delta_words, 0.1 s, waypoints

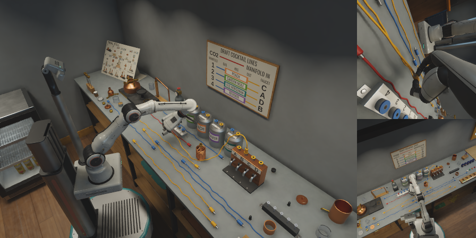R -145 1167 1377, -31 83 47, -76 8 -64, 2, tips 25 50 154, 27 84 157, 9 62 90, -14 59 80, -31 59 73. Base. Camera 2029, -4 61 79, 100 6 0

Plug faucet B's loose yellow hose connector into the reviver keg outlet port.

R right 28 up 22 near 23 tipnear 4 ccw 4 tipright 8 close 2t503523488i504477487m500501499r499502499l500500500 B500500500
